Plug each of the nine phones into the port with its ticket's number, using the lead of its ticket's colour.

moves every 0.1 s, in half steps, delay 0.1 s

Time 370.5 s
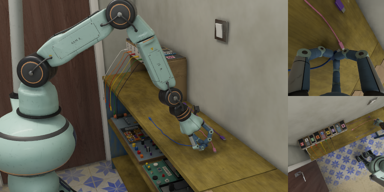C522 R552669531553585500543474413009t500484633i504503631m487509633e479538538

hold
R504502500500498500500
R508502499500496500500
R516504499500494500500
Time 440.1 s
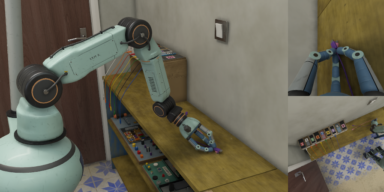C522 R559673532571556458452583529004t500492647i510504647m491505646e489556540

Rm504498500
Ri499501500m505498500
Rm505498499
Rm506498499
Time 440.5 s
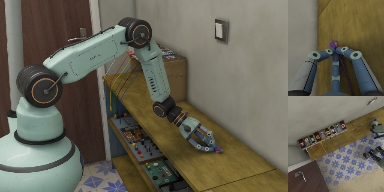C522 R559673532571556458452583529003t500490647i510503647m493503647e489556540

Rm506497499
Ri497501499m505498499
Rt500505498i492498497m506497496
Rt500509496i488496494m510495493
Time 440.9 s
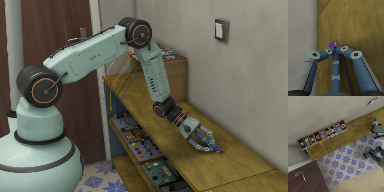C522 R559673532571556458452583529002t500490647i510503647m495502648e489556540

R500498500t500508497i489497495m509495494
R500492500t500506497m509496495
R500486500
R500476500t500505497
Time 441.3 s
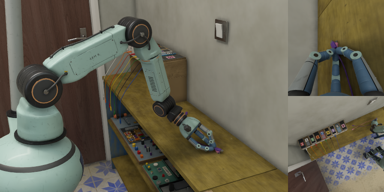C522 R559671532571556458452583529000t500493646i509503647m495502647e488555540

R500464500
R500458500
R500458500
R500474500
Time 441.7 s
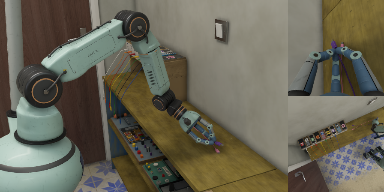C522 R559663532571556458452583529000t500493646i509503647m494502648e486547538

R500490500500502500500
hold
hold
R500494500
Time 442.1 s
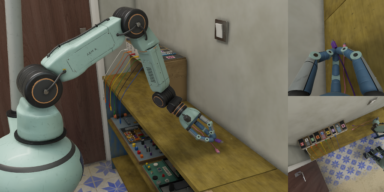C522 R559662532571556457452583529000t500493646i509503647m494502648e486546538

R500486502
R498478504
R496468506500498500500
R495458510502496502500
